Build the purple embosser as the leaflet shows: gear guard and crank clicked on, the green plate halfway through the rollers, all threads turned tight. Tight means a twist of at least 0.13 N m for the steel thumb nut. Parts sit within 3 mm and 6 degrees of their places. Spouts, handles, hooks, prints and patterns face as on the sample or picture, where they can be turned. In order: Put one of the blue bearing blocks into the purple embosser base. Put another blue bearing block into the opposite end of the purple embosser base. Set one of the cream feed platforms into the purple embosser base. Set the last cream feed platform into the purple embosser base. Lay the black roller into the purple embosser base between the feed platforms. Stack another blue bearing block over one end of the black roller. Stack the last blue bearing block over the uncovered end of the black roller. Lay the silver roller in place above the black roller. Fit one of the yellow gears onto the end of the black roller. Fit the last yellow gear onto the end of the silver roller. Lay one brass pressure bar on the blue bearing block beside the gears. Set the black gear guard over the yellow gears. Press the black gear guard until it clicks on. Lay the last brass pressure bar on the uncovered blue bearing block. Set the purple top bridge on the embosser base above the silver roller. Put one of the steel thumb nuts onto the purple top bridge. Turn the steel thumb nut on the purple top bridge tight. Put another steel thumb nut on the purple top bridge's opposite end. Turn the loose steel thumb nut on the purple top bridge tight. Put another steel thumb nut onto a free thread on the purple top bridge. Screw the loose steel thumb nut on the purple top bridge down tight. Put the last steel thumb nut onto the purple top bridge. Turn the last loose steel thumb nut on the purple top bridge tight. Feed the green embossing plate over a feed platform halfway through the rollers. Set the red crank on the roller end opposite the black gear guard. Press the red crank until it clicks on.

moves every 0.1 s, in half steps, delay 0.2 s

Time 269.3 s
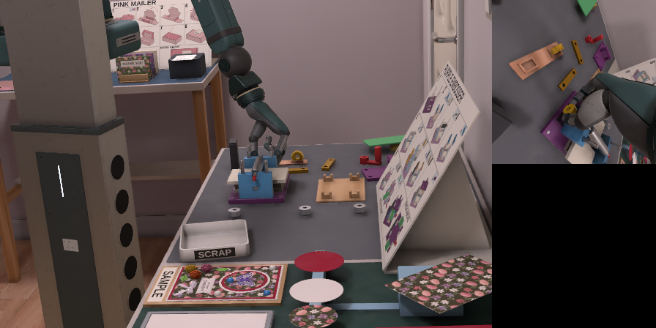C517 R497634688471591470596527489010t515528624i516563625m507545563e451501732

R498500490
R500498492499500499500
hold
hold
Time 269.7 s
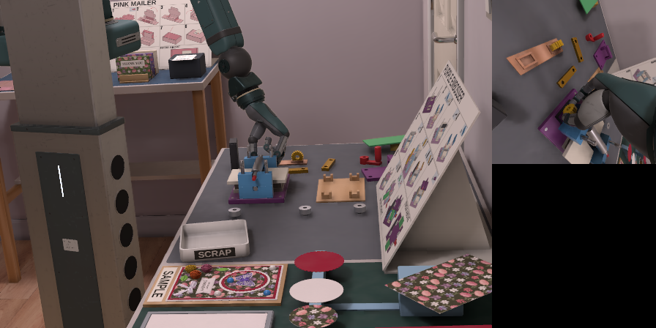C517 R497634686471591470596527489010t516528624i516563625m507545563e451502731

hold
R500500494
R498500490499498501500
R498502487
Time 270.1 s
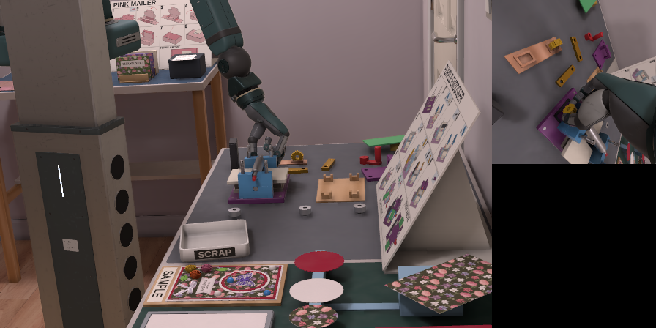C517 R497634686471591469596527489010t516528624i516563625m507545563e451502731

R498502490499500499500
R500500494
R500500497500500500500
hold
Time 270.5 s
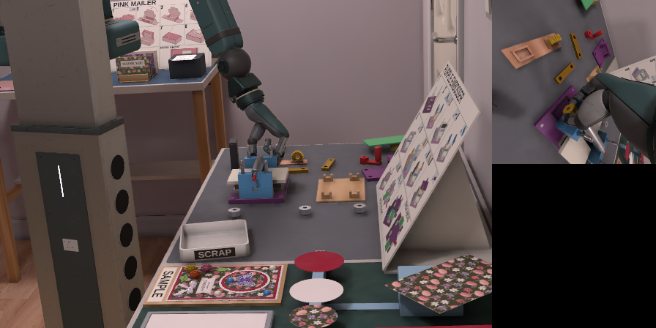C517 R496634684471590468596527490010t516528624i516563625m507545563e451502730

hold
Rt500505499i501495498
Rt500499500i500499500
Rt500498500i500502500
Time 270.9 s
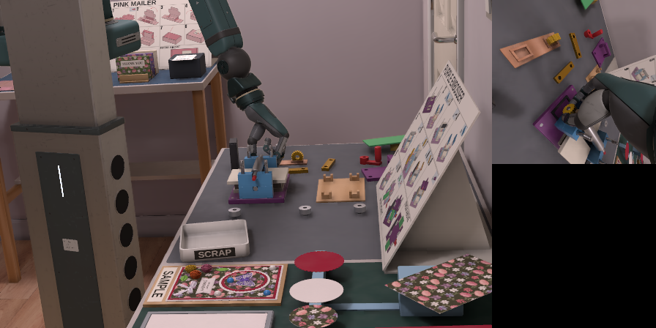C517 R496634683471590468596527489010t516528624i516563625m507545563e450502730

Rt500496500i500504500
hold
hold
hold
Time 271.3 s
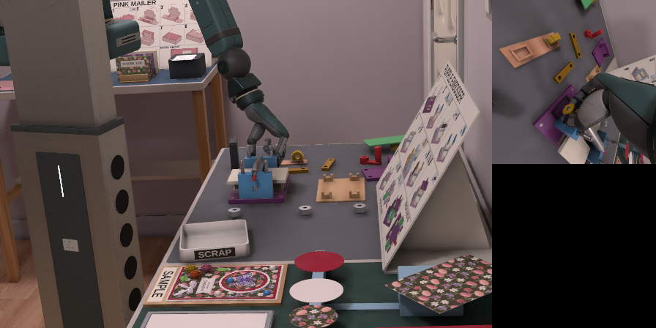C517 R496634683471590468596527489015t516525624i516567625m507545563e450502730

Rt499498500
R500498506
R502496516
R503482517501500499500t500501500i500502500m500499504
R502458510m500499506
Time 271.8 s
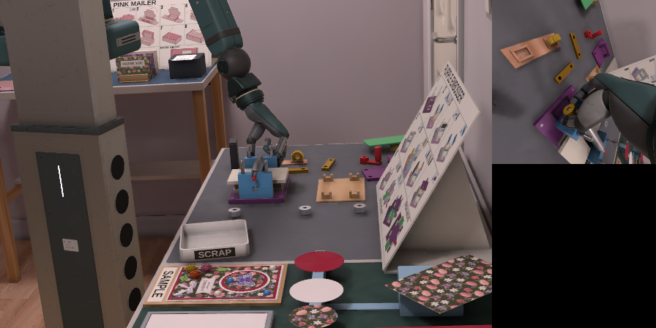C517 R496634684471590468596527490018t516523624i516567625m507545563e451502731

R500434503t499501500m500500507
R500416500m500500506
R499418501t499497500i499503500m499500506
R502438504500500500500
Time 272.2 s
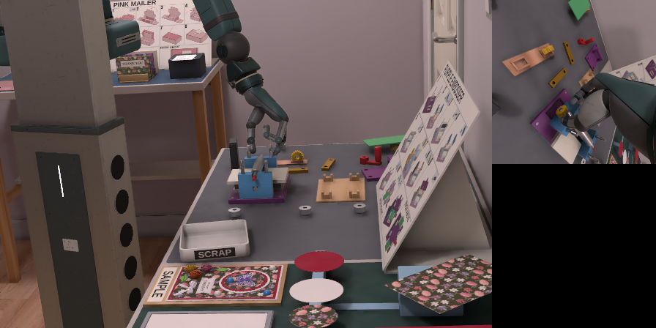C517 R497624686472591468596526490017t515524624i516569625m507544569e449495734

R510464515498500496500
R524486533498502490500i500501500m500500501
R538496556500504483500
R551500574499504477500
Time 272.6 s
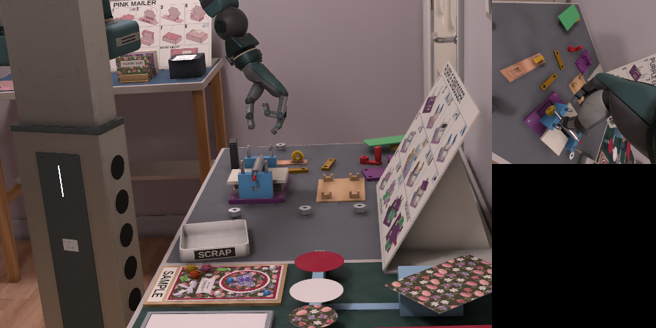C517 R499612690475591468597522489021t515521624i515572625m506544574e445484739

R559500583501504473500
R559500586502504474500
R549510574502502477500
R535526553502500483500
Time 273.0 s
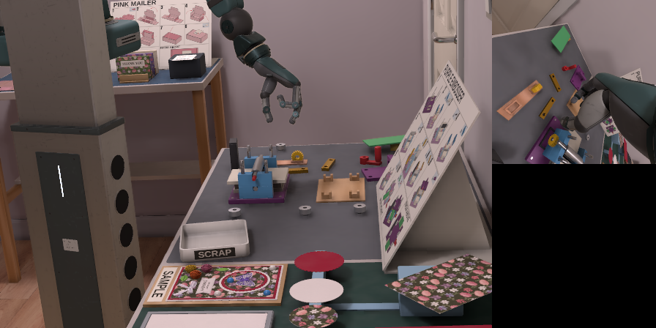C517 R510612704489594468599507486021t515521624i515572625m506543574e449484745

R524546533503500489500
R512566517
R504570507
R500554503
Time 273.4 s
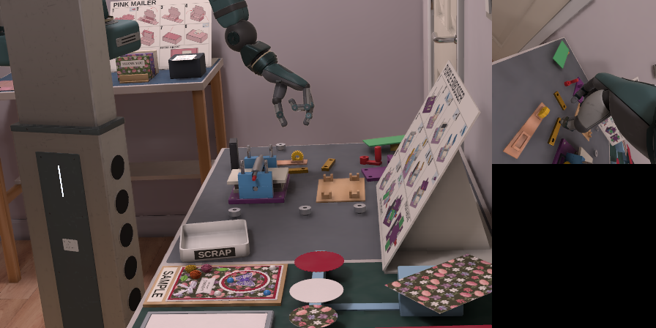C517 R517619714499595470599497485021t515521624i515572625m506543574e455488749

R501532501
hold
R500502500
hold
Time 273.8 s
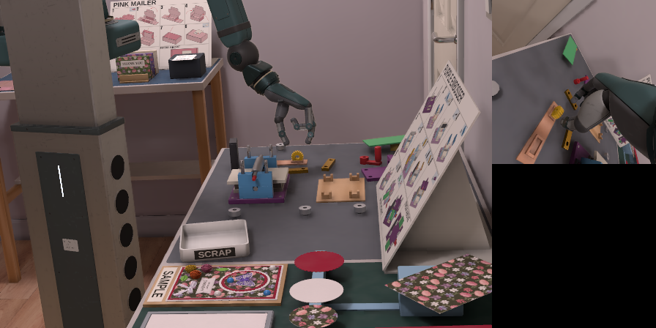C517 R518629714499595470599496486021t515521624i515572625m506543574e460498747

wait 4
R500508500
R499518501497498500500
R500528503
R500532503497498500500
